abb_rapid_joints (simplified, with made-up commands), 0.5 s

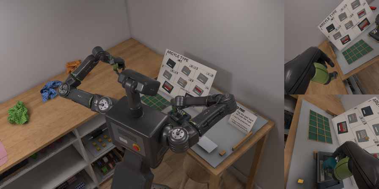R joints 96 20 -116 115 -137 47 -107, 415 46 76, 4 1 -100, 70 71 4, 12, tips 15 28 124, 16 64 125, 7 45 63, -10 43 56, -22 41 51. L joints 132 98 -95 122 -82 87 -169, 342 395 316, 0 -1 -100, -96 26 -1, 5, tips 15 -32 124, 16 -62 126, 6 -43 74, -10 -40 66, -21 -39 60. Torso joints 455. Base. Camera -663 -673 1438, 55 50 -67, 59 -80 -11
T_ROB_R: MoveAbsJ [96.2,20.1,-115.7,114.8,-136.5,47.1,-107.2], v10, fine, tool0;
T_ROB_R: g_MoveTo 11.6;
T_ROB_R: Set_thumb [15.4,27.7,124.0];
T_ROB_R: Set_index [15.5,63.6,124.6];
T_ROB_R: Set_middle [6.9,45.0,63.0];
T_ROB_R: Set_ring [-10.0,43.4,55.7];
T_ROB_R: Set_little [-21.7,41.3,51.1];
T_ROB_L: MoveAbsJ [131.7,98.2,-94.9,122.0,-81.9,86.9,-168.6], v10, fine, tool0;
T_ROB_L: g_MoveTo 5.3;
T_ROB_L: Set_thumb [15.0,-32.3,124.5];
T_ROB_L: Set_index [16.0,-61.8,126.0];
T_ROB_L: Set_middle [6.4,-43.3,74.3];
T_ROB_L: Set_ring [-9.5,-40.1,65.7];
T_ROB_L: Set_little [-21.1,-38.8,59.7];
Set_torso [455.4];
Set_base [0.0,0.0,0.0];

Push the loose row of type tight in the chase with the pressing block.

T_ROB_R: MoveAbsJ [96.4,20.4,-115.9,113.8,-135.8,46.1,-108.2], v20, fine, tool0;
T_ROB_R: g_MoveTo 0.0;
T_ROB_R: Set_thumb [17.2,47.5,118.1];
T_ROB_R: Set_index [18.5,45.0,117.8];
T_ROB_R: Set_middle [6.9,45.1,63.0];
T_ROB_R: Set_ring [-10.1,43.7,55.5];
T_ROB_R: Set_little [-20.9,40.4,52.0];
T_ROB_L: MoveAbsJ [131.6,98.2,-94.9,121.9,-81.9,86.9,-168.6], v10, fine, tool0;
T_ROB_L: g_MoveTo 5.0;
T_ROB_L: Set_thumb [14.9,-32.6,124.4];
T_ROB_L: Set_index [15.9,-61.8,125.9];
T_ROB_L: Set_middle [6.4,-43.3,74.4];
T_ROB_L: Set_ring [-9.6,-40.1,64.9];
T_ROB_L: Set_little [-20.9,-38.8,59.8];
Set_base [0.0,0.2,0.0];
